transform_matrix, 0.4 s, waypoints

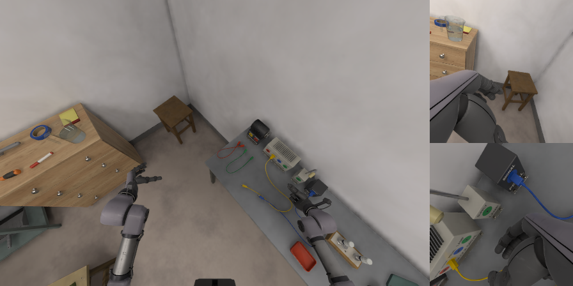R 337 -421 115, 82 48 -31, -1 -52 -85, 28, tips 15 25 124, 22 68 126, 5 69 126, -11 40 66, -27 37 59. L 381 298 272, 52 -54 -67, -56 -80 21, 96, tips 15 12 123, 26 -105 124, 5 -106 125, -16 -106 122, -40 -102 103. Base. Head 0 65. Camera 221 0 938, 42 0 -91, 0 -100 0
right matrix: 0.568 -0.015 0.823 0.337 -0.707 -0.520 0.479 -0.421 0.421 -0.854 -0.306 0.115; gripper: 0.028; thumb: 0.015 0.025 0.124; index: 0.022 0.068 0.126; middle: 0.005 0.069 0.126; ring: -0.011 0.040 0.066; little: -0.027 0.037 0.059
left matrix: 0.649 -0.559 0.517 0.381 -0.265 -0.802 -0.535 0.298 0.713 0.210 -0.668 0.272; gripper: 0.096; thumb: 0.015 0.012 0.123; index: 0.026 -0.105 0.124; middle: 0.005 -0.106 0.125; ring: -0.016 -0.106 0.122; little: -0.040 -0.102 0.103
base: 0.000 0.000 0.000
head: 0.000 1.136

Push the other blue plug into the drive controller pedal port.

right matrix: 0.748 0.183 0.638 0.317 -0.320 -0.742 0.589 -0.388 0.582 -0.645 -0.496 0.110; little: -0.028 0.037 0.059
left matrix: 0.649 -0.559 0.517 0.381 -0.265 -0.802 -0.535 0.299 0.714 0.210 -0.668 0.272
head: -0.001 1.135
